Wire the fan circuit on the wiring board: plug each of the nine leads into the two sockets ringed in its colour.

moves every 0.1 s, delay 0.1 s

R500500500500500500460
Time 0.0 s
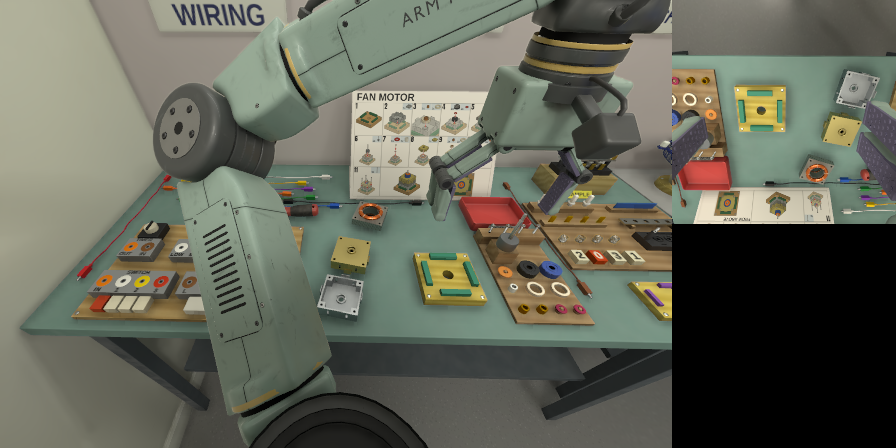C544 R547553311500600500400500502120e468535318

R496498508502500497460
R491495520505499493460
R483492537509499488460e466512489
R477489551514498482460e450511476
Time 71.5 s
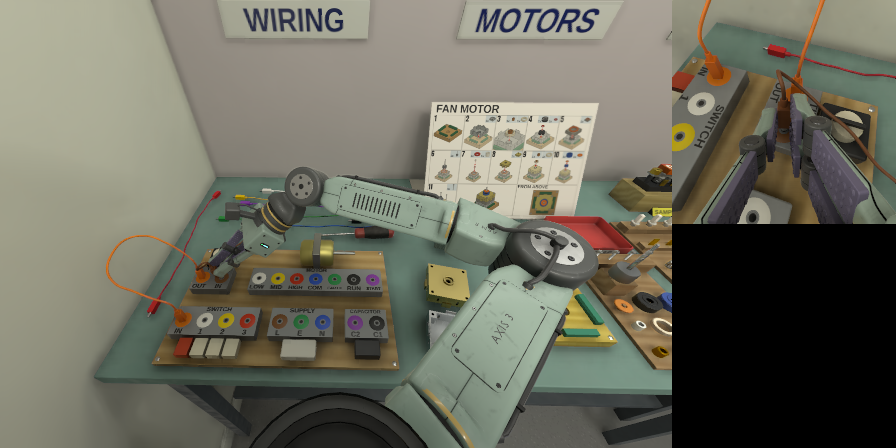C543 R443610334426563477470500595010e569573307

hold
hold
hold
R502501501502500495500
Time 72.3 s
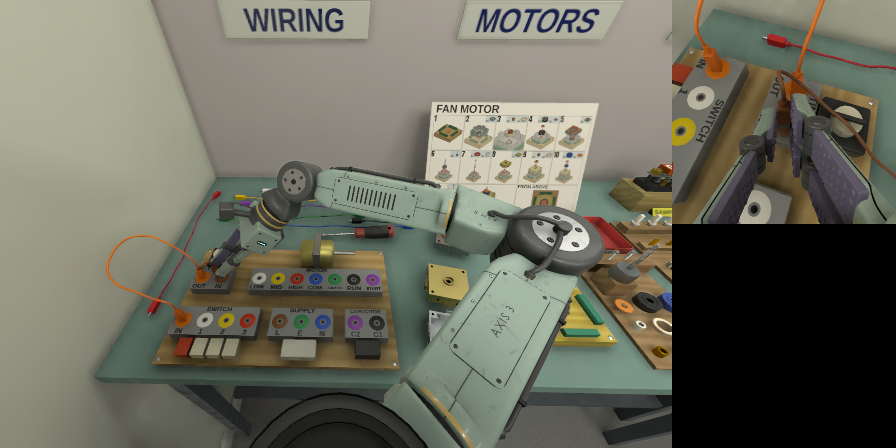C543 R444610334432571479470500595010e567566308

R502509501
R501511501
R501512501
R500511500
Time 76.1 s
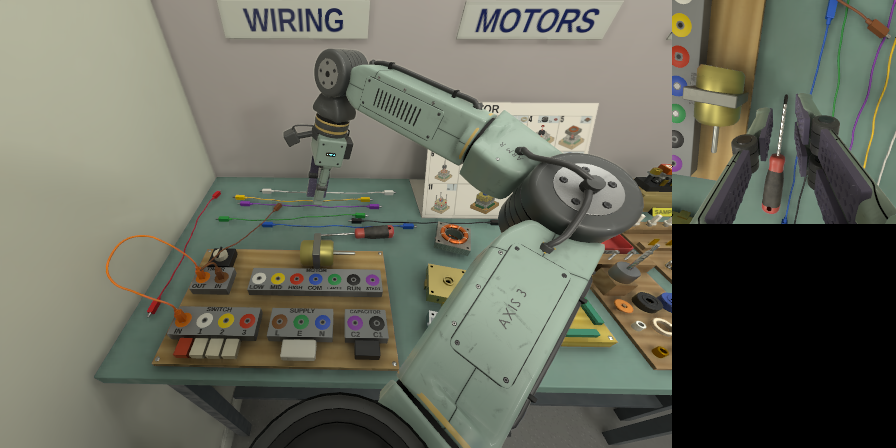C544 R493591372482598497485500599019e561548307

R548499545503504481500e476487513
R547500545503505482500e473490517
R546501545503505482500e472496519
R547505545502505481500e469502522
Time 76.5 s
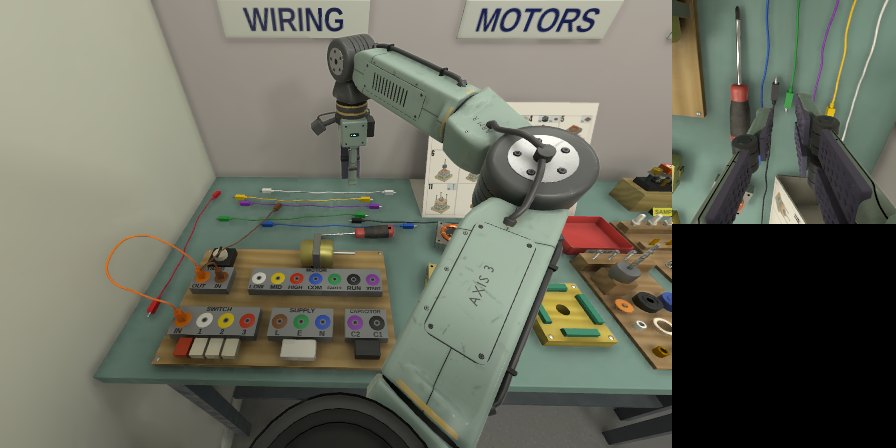C543 R512591391506600500491500600019e552544313

R544514543502504481500e469510524
R540524541502504482500e470518525
R533534535501504483500e471523524
R524537528501503485500
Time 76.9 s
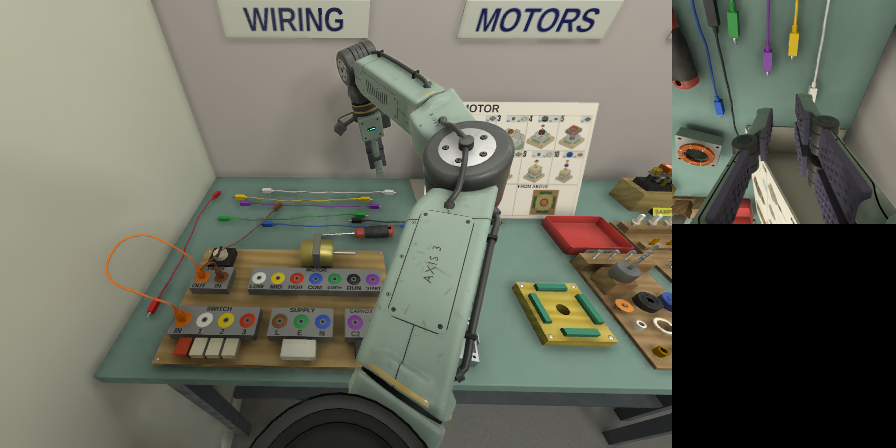C543 R530596408531595500498501600019e539548323

R515532519501502490500
R510524513501501494500
R506514507501500496500
R502505503
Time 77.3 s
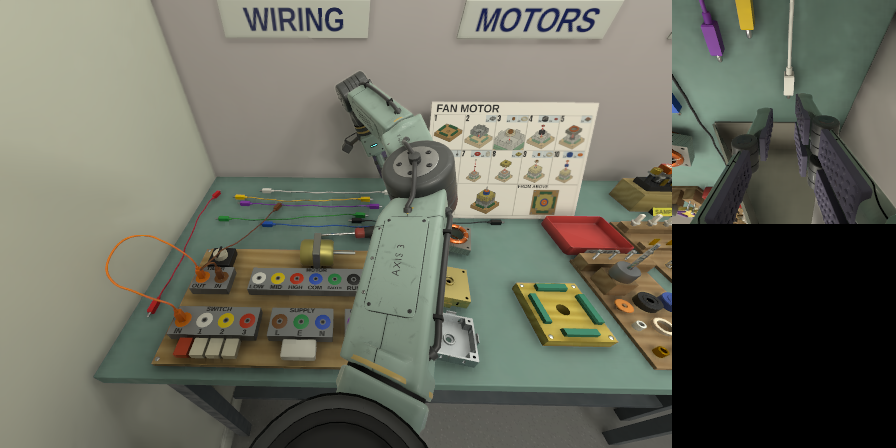C544 R538609417544590499502501600019e530557329

hold
hold
hold
R500507501
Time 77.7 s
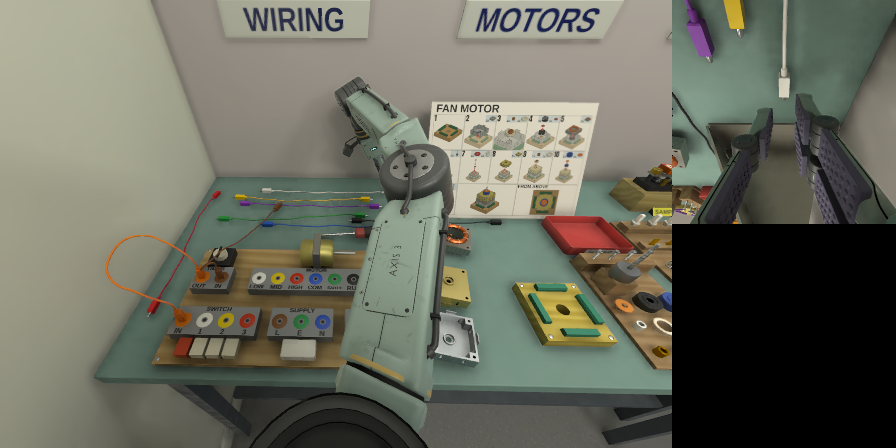C544 R538610418546589499501500600019e530558330

R501514501
R501518501
R501516500
R500514500
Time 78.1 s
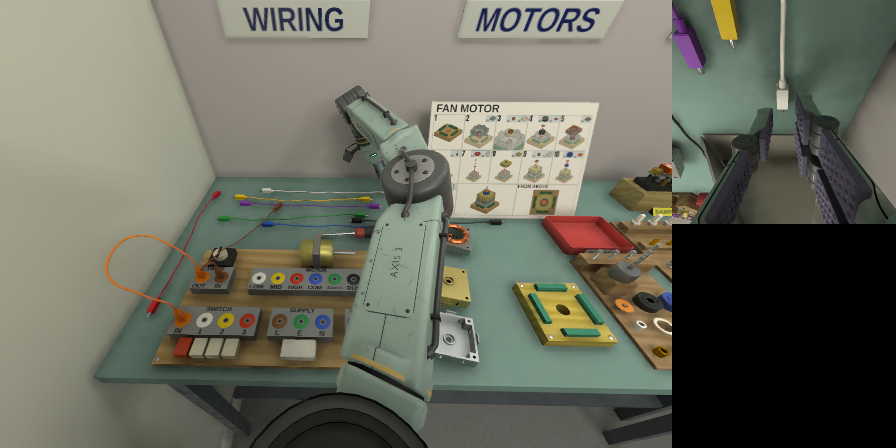C544 R539616418546589499501500600019e531560330

R500513500
R500510500
R500506500
Re499497499
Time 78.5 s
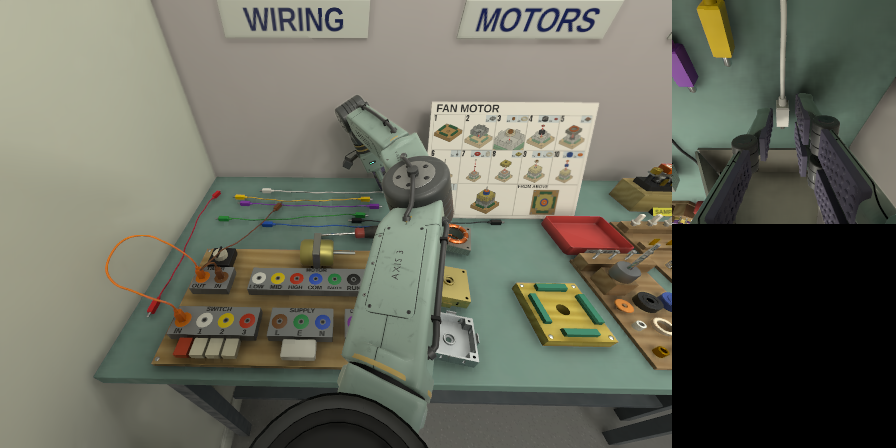C544 R539621418546589500501500600019e532563330

R500501500
hold
R500501500500500500481
hold
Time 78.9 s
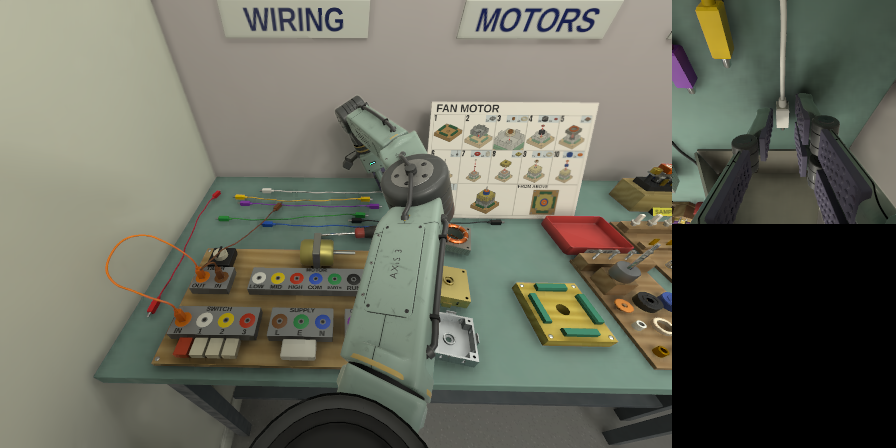C543 R539621418546589500501500600019e531562330

hold
hold
hold
hold
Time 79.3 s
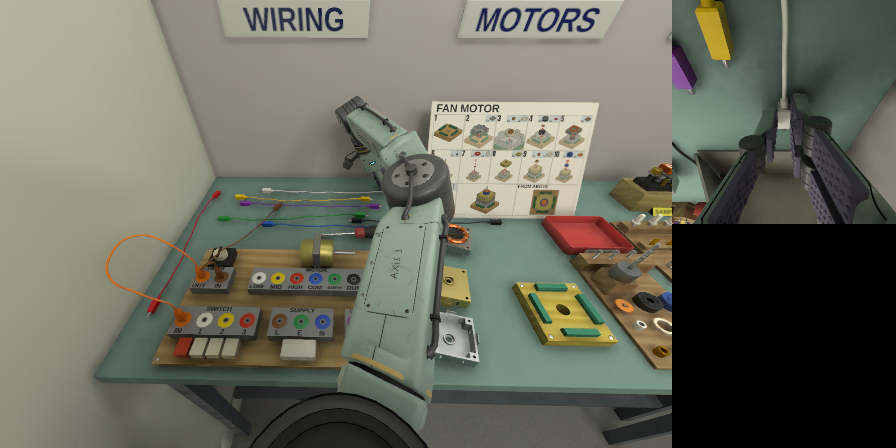C544 R538621418546589500501500600010e531562330

hold
hold
R499488498
R496472495
R491455489
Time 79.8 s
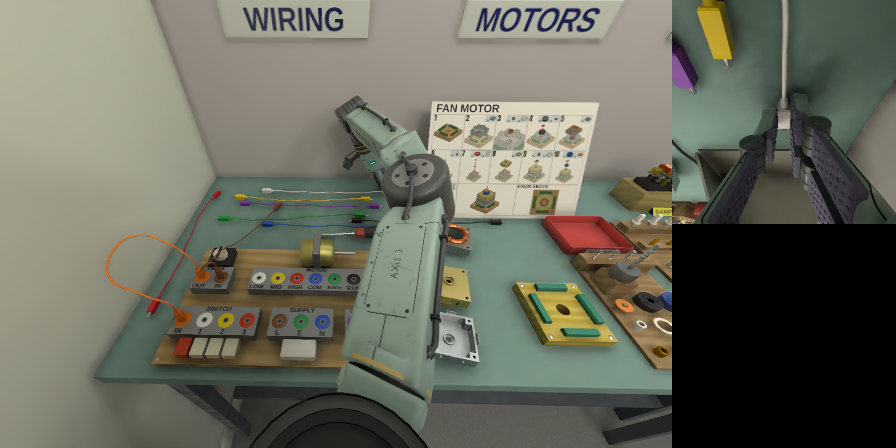C544 R538619418546589500501500600010e532561330

R485447483
R473451475e505465485
R463463468e505467485
R455478463e505474486
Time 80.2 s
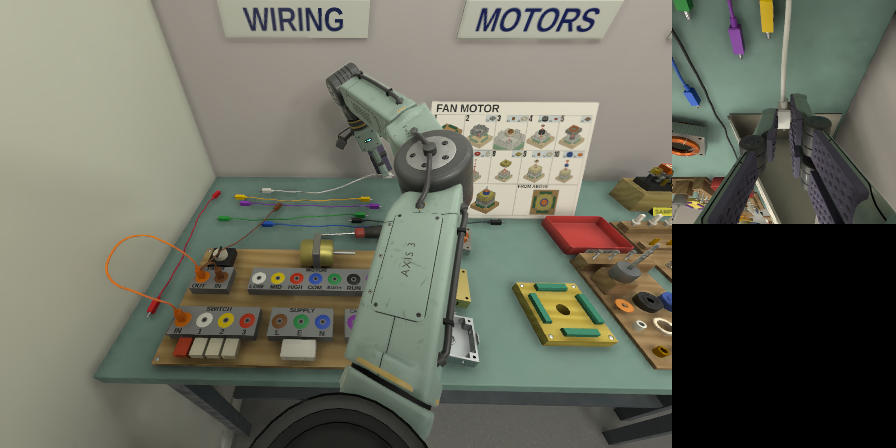C544 R532600411546589501501499600010e534549325

R451488460499500501500e504481489
R448494459499500502500e502485491
R448495457499501503500e500487493
R448495457499501509500e505490492
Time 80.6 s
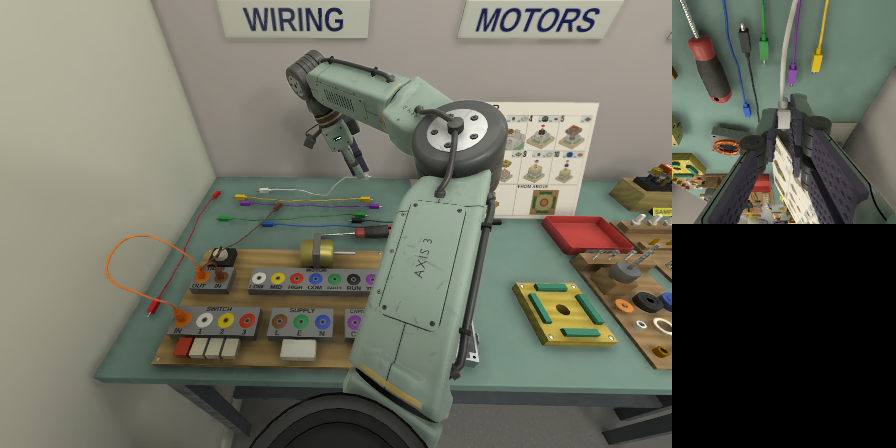C544 R512593395545589501500499600010e536540320

R448495457499500515500e511493490
R449495456499500521500
R449496456499500523500e525514494
R449496456499500524500e525521497
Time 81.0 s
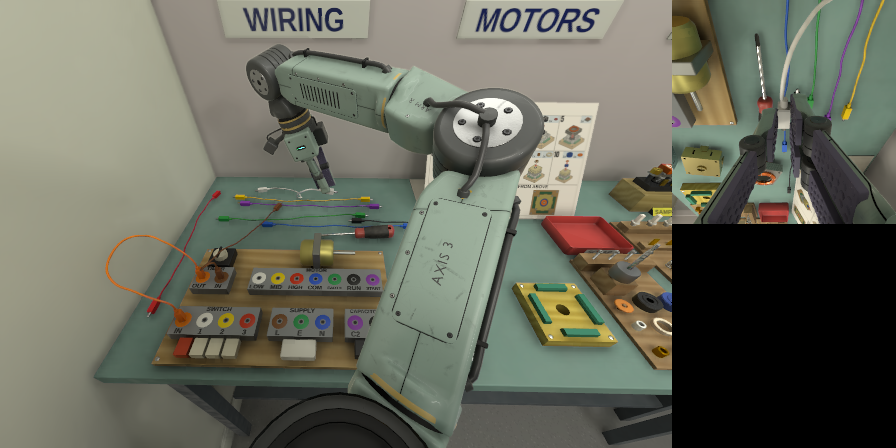C543 R491590377529596501500499600010e541536316

R447496455499500525500
R447496455499499525500
R448496456499498525500
R448497457498497524500e515522500
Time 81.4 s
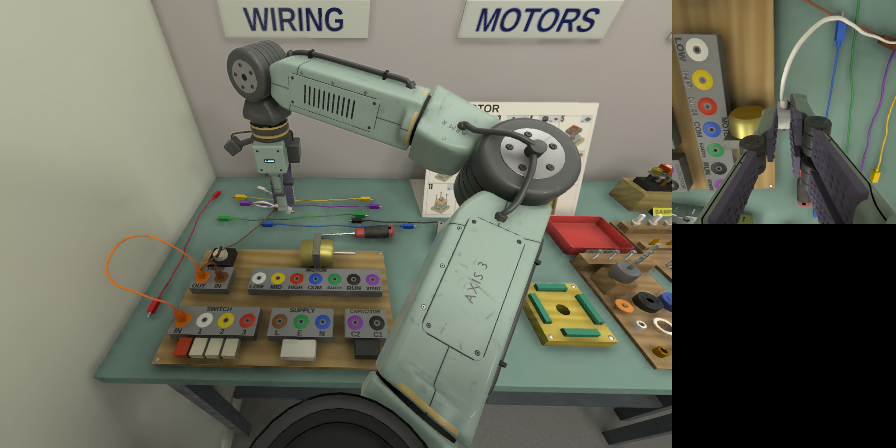C543 R470589358496600501500499600010e550544314

R448496457498496524500e512517499
R449497455498495525500e511518499
R454498454498493525500
R475502450497492524500
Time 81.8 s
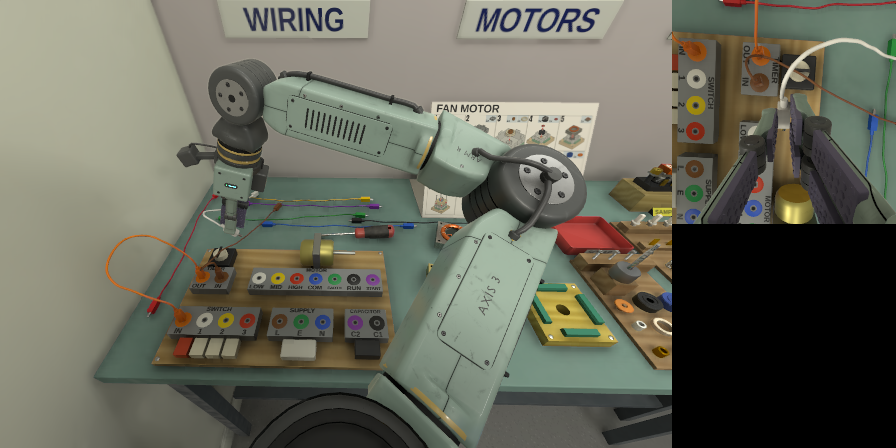C543 R449587340463593499495499600010e555551314

R498508447496490524500
R523516453495489523500
R532525461495488521500
R514532473496489516500e523574469
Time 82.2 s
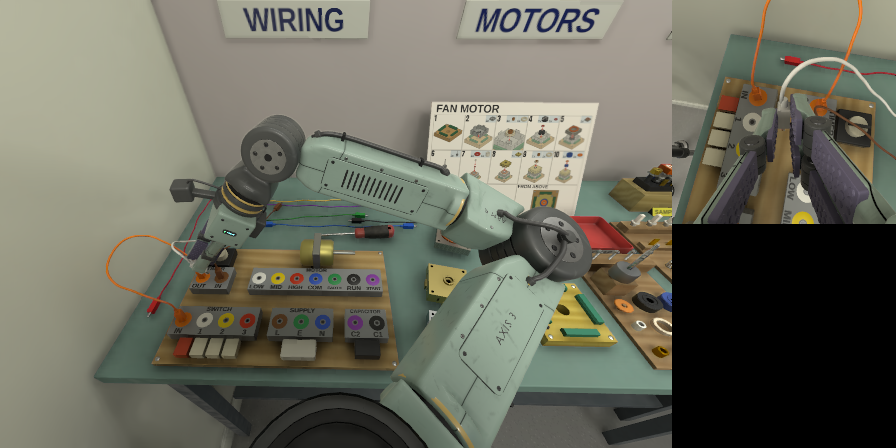C543 R446591319436576489482500598010e568574307

R489536482497491511500
R475528488498495505500
R477516492
R486506495
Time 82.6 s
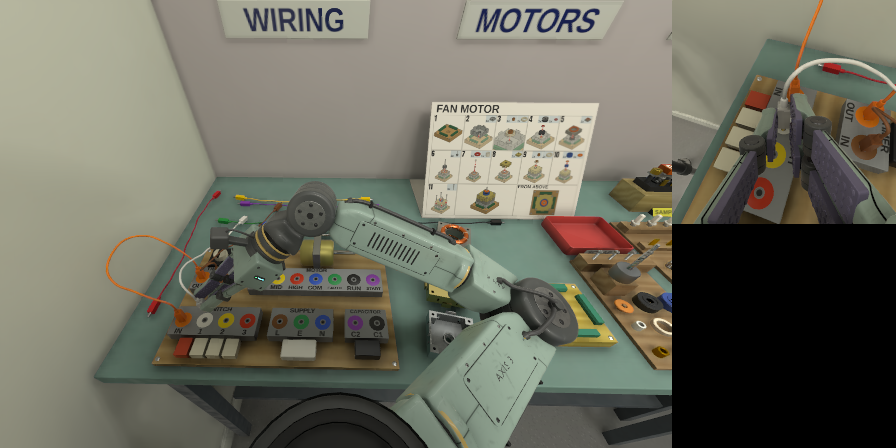C544 R446604311426563477470500595010e572597301

hold
hold
hold
hold
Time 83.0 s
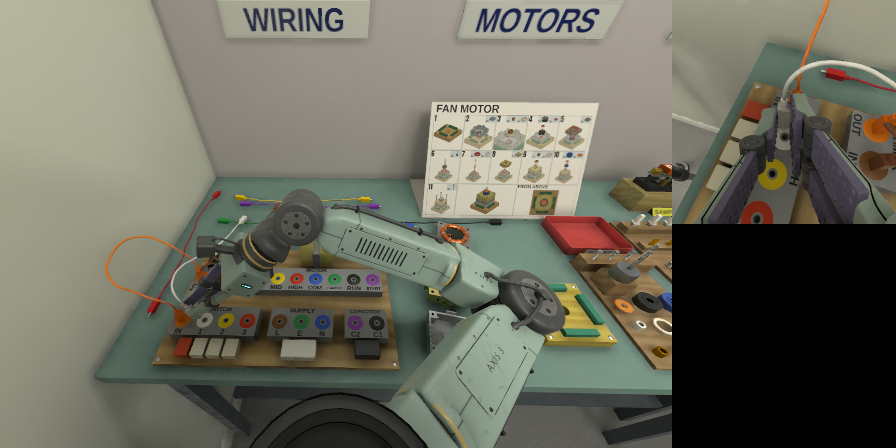C544 R442605309426563477470500596010e570596303

R501505501
R502511502
R502511501
R501508501
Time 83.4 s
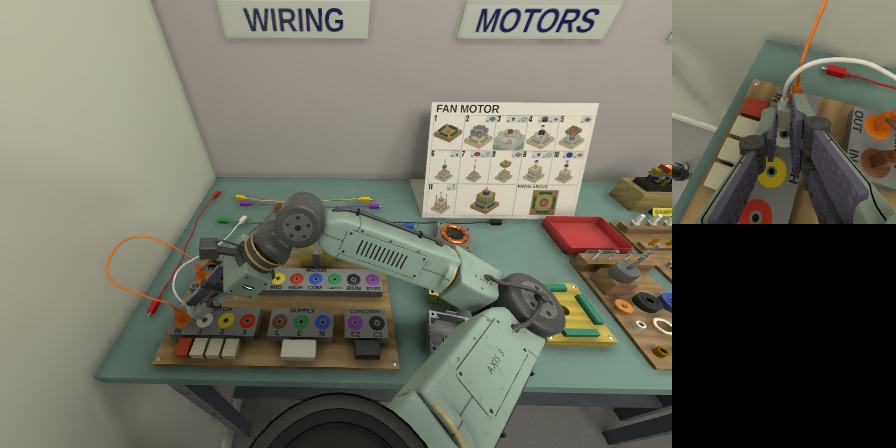C544 R442607310426563477470500596010e571598302

R500505500
R500504500
hold
R500503500
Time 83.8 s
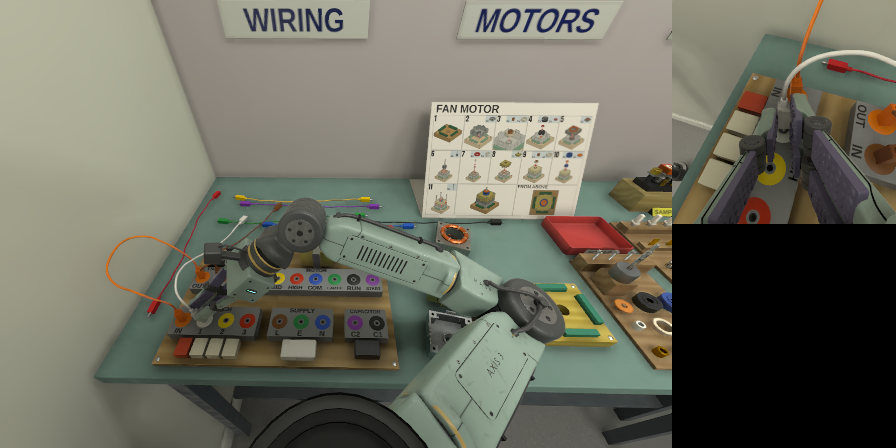C543 R442610310426563477471500596010e571600301

hold
hold
R502501501501499495500
R503501501503500490500
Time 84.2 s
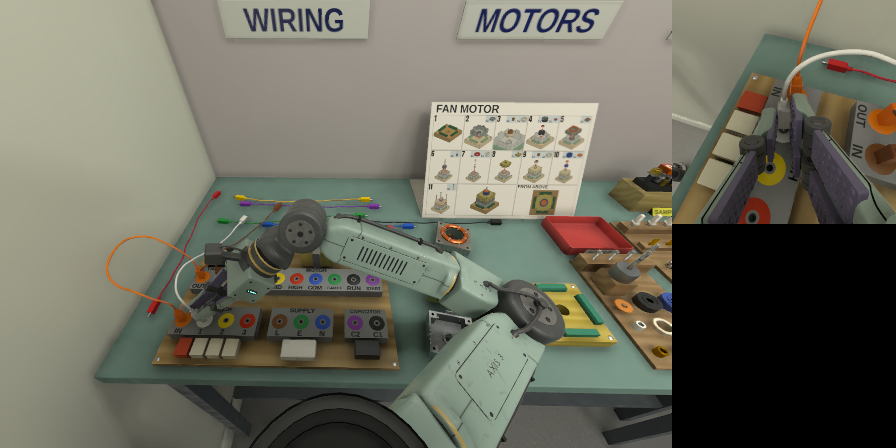C543 R442610310425563477471500596010e571600301

R504500501504500488500
R504501501504500488500
R502505501502500492500
R501509500
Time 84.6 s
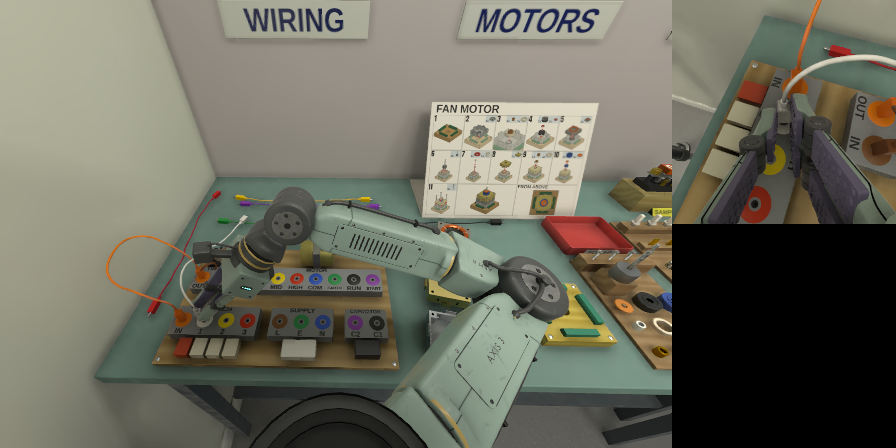C543 R444609310435573480470499595010e569589306

R501511500
R501512500
R499511500
Re499495502
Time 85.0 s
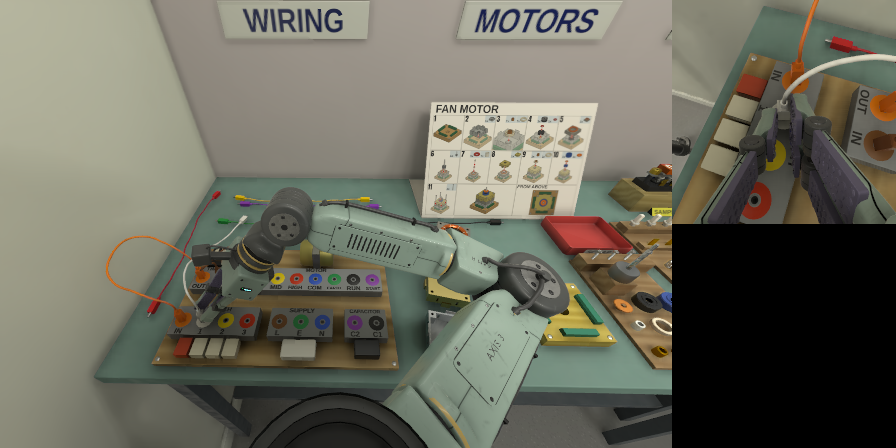C543 R444611311436574481470499596010e569589306

hold
hold
R499503500
R499498500
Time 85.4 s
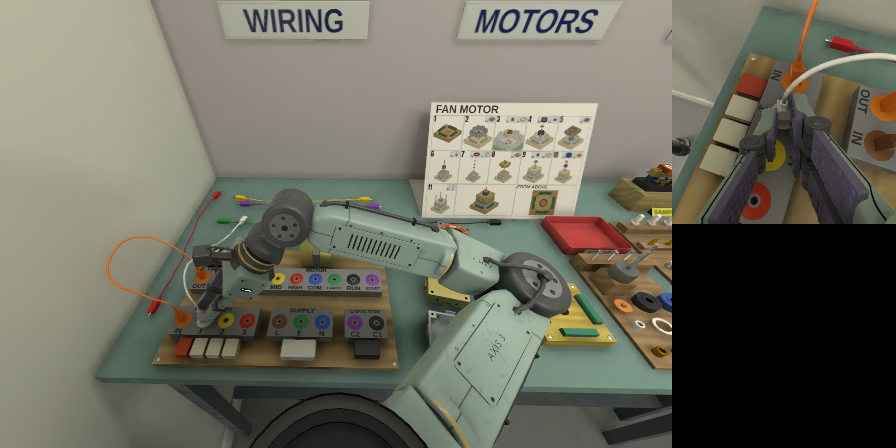C543 R444611311436574480470499595010e569589306

R499497500
hold
hold
R500499500
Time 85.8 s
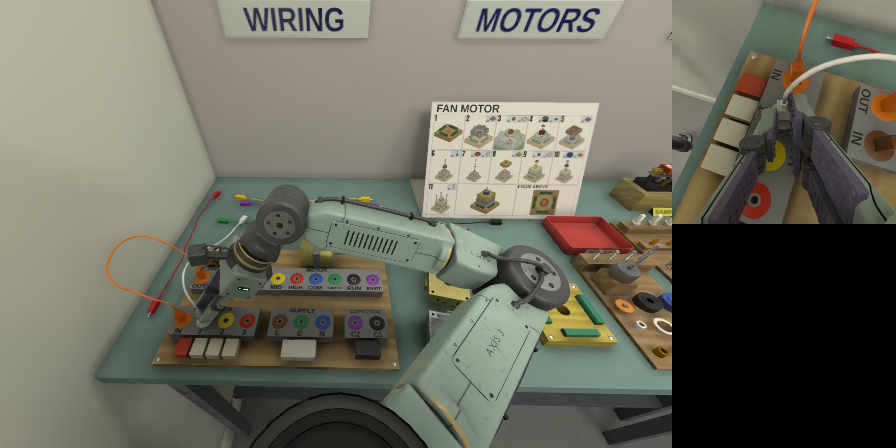C544 R444611310438576481470500595010e568586307

R500500500500500501510
R500500500500500501509
hold
hold
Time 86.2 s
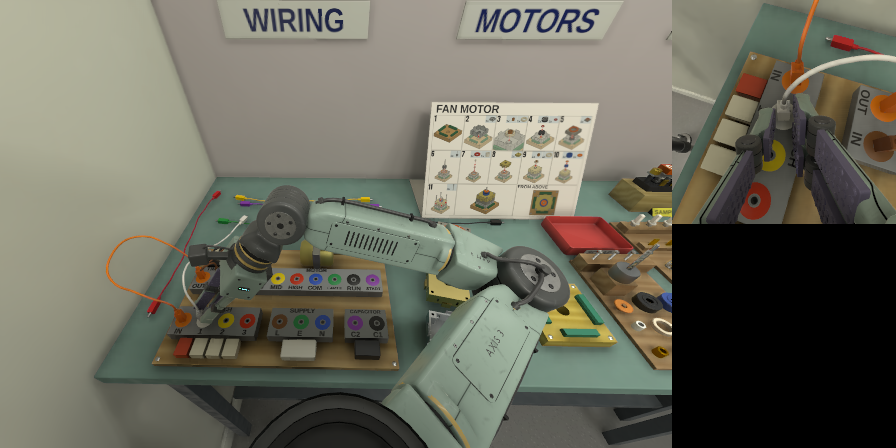C544 R444611310437576481470500595018e568587307

R502499500
R508490502
R515478506501499499500
R521465513502494494500
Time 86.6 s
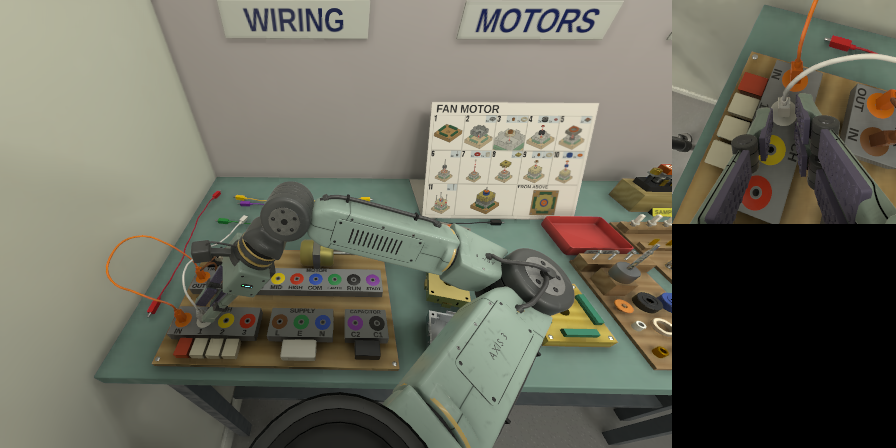C544 R446608311437575481470500595019e569587306

R522458521504488488500
R509466536508483483500
R494480549510479481500
R485491556512478481500e440456540
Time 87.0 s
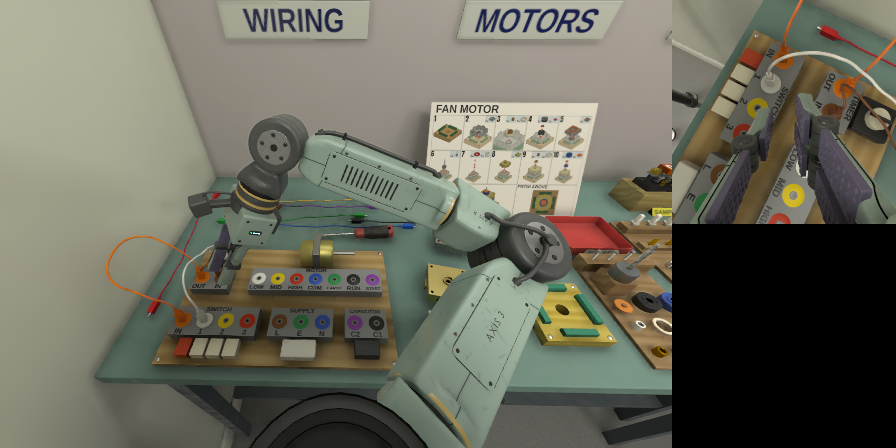C543 R452594323456587478453498588019e564574312

R484496557514478482500e439461532
R484497558517478483500e442468525
R484498557518479484500e446472518
R485501556519479486500
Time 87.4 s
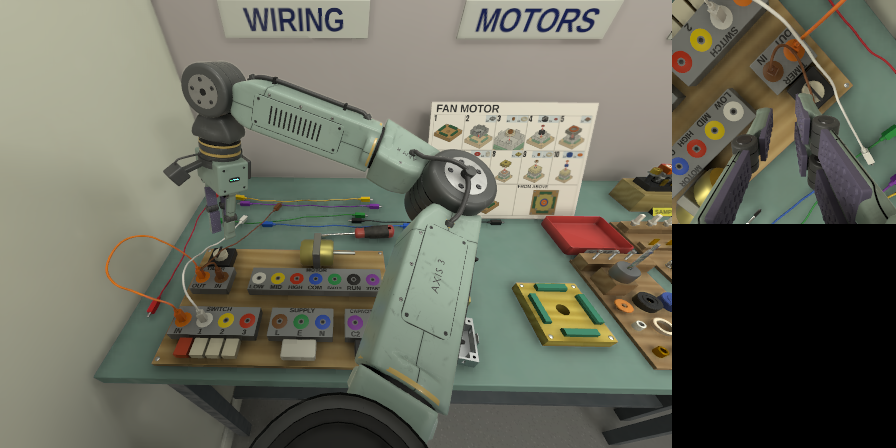C544 R446591346485598487427498568019e540558326

R485504556521478487500
R486514553522478489500
R487523549523478490500e480498505
R489531542522479492500e492503503
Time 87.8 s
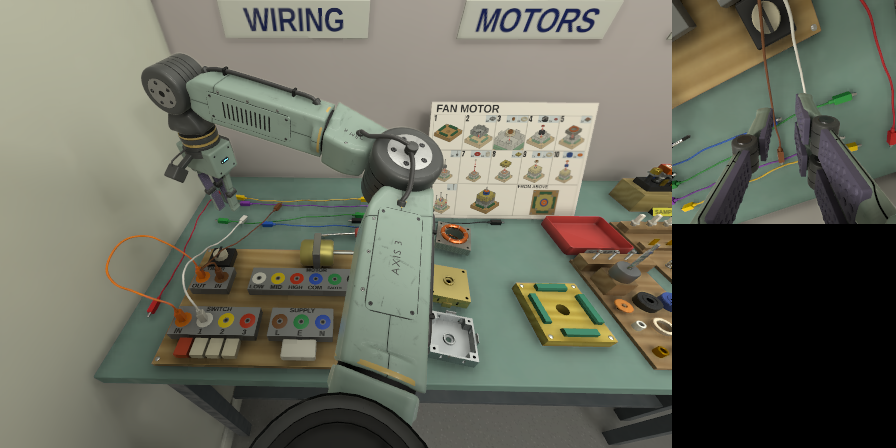C543 R440595369502599513409496542019e523552330

R491533532520481495500e501508502
R494531522514486497500
R497524515509492499500
R498514508505496500500
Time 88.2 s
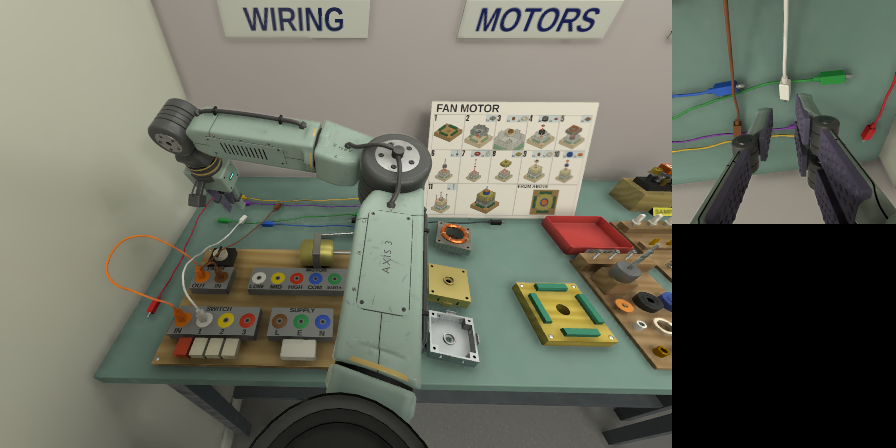C544 R436607381503593536402496519019e521555332

hold
hold
hold
R501508500500500503500
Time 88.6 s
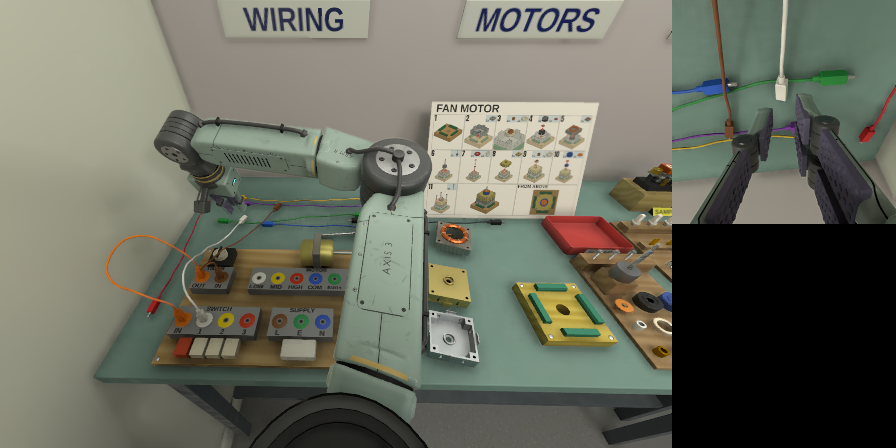C544 R436609382502592539401495516019e521557332

R502515501501499506500
R503518501501499507500
R502516501500500506500e512511499
R500515500500500503500e508506499
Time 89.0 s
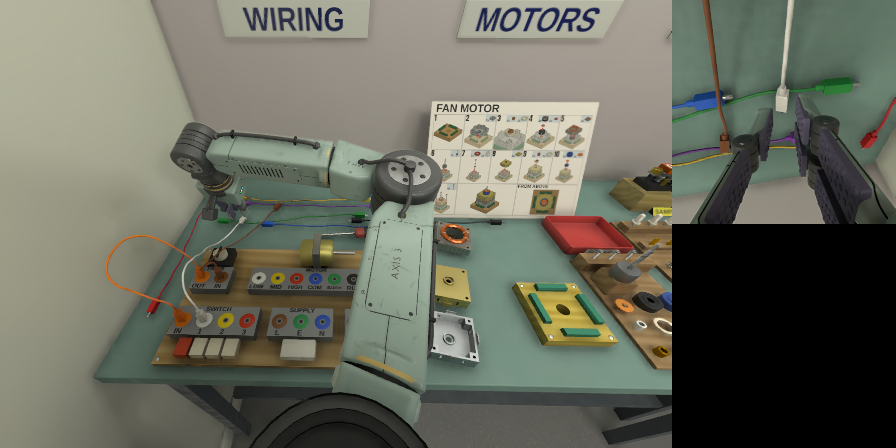C544 R437615382495592540402488516019e526561332

R499513500
R499509500
R499506501
R500503500
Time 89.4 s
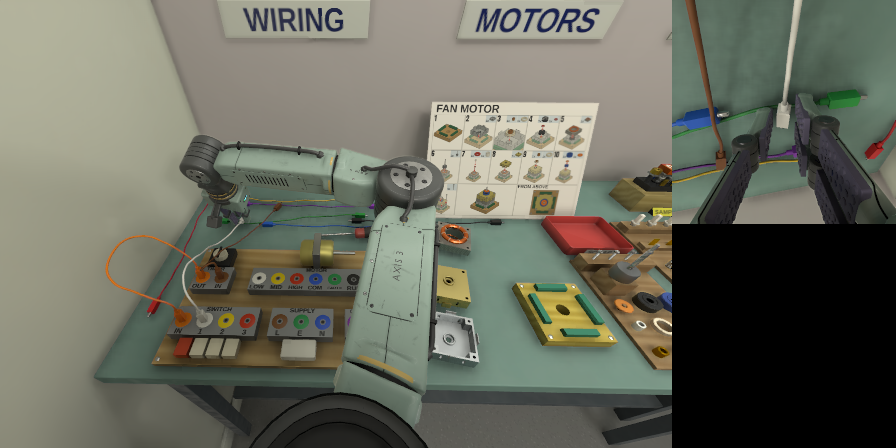C544 R437620382493591540402486516019e528564332

R500501500
R500500500
R500500500500500500481
hold
hold
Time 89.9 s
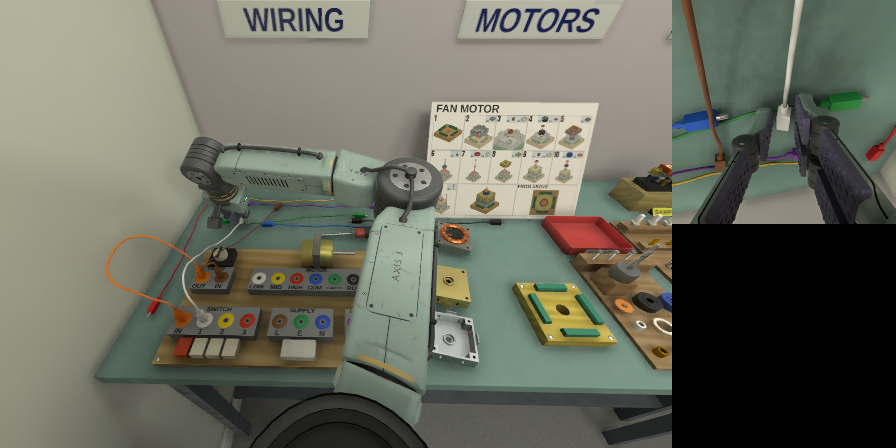C544 R437621382493591540402486516019e527564332

hold
hold
hold
hold
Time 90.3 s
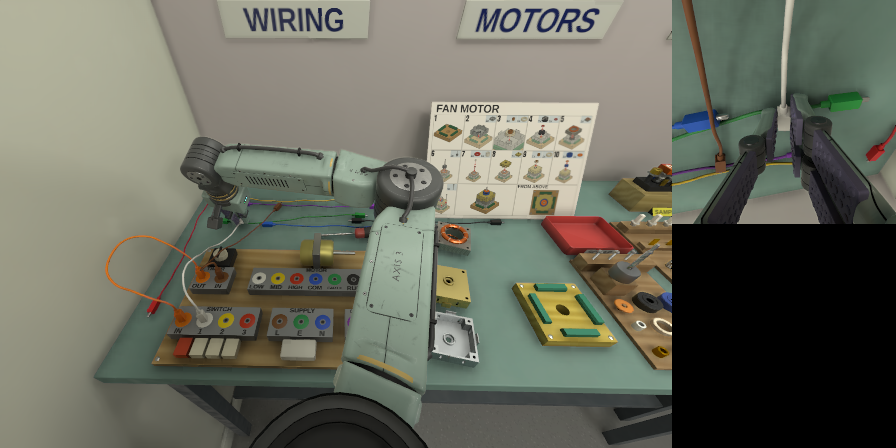C544 R437621382493591540402486516010e527564332

hold
R500488499499500500500
R502475498496500501500
R503464499487501502500
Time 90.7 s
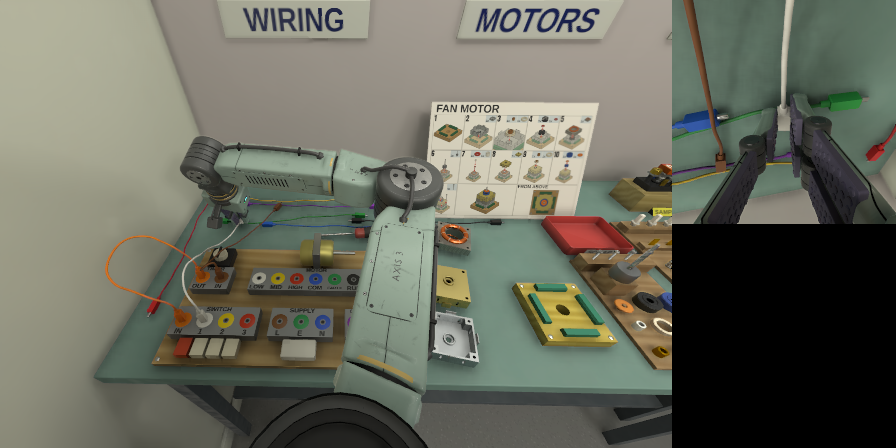C544 R437619382493592539402486516010e527564332

R504461500476501502500
R503461500470502503500e474491505
R505462498469503504500
R509464492470505505500
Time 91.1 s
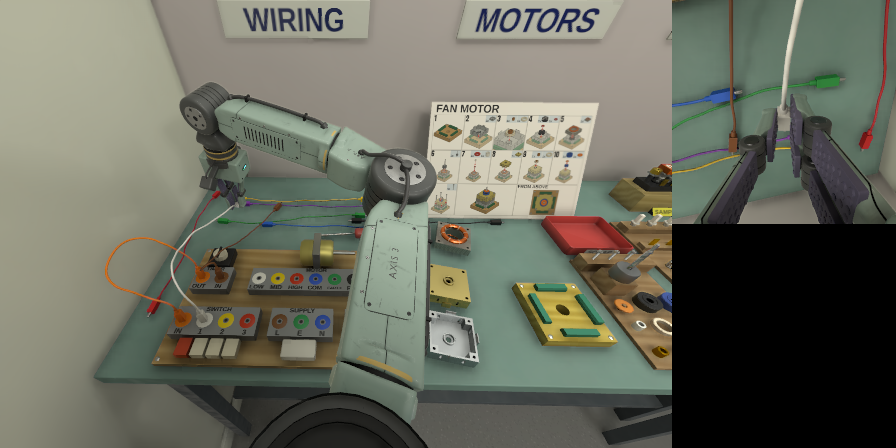C544 R438604382491599511403488521010e522560333

R514469485471507505500e487495501
R522477477471510506500e506495498
R528485469472512507500e525509497
R532496464475515508500
